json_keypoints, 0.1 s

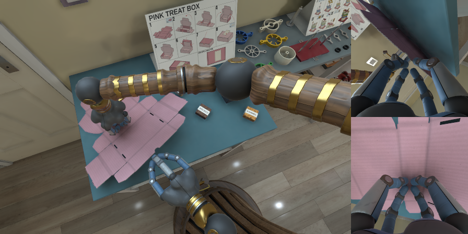R 750 33 21, 0 0 -100, -71 71 0, 16, tips 0 -18 178, 17 1 178, 0 18 178, -17 -1 178. L 488 24 125, 93 -4 -37, -37 1 -93, 23, tips 0 27 183, 16 0 179, 0 -16 179, -16 0 179. Base. Camera 388 53 763, 26 -28 -93, -71 -71 2
{"right": {"points": [749.7, 33.1, 140.7, 762.6, 20.0, 20.7, 736.9, 45.6, 20.7], "thumb": [0.0, -18.2, 178.5], "index": [16.7, 1.1, 178.4], "middle": [0.3, 17.7, 178.4], "ring": [-16.9, -1.1, 178.4]}, "left": {"points": [376.9, 28.6, 169.4, 480.1, 24.4, 104.5, 496.3, 23.9, 144.7], "thumb": [0.0, 26.6, 183.0], "index": [16.4, -0.4, 178.7], "middle": [0.0, -16.4, 178.7], "ring": [-16.2, -0.4, 178.8]}, "base": [0.0, 0.0, 0.000]}

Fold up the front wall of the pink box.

{"right": {"points": [747.2, 32.5, 125.7, 762.6, 16.2, 5.7, 731.3, 47.5, 5.6], "thumb": [0.0, -20.1, 179.6], "index": [21.7, 3.6, 181.0], "middle": [3.3, 23.7, 182.4], "ring": [-20.4, -1.9, 180.4]}, "left": {"points": [361.3, 28.1, 139.5, 460.2, 24.1, 69.5, 475.8, 23.7, 100.2], "thumb": [0.0, 17.9, 179.2], "index": [16.7, -0.4, 178.9], "middle": [0.0, -17.0, 179.3], "ring": [-16.5, -0.4, 178.9]}, "base": [-0.2, 0.0, 0.000]}
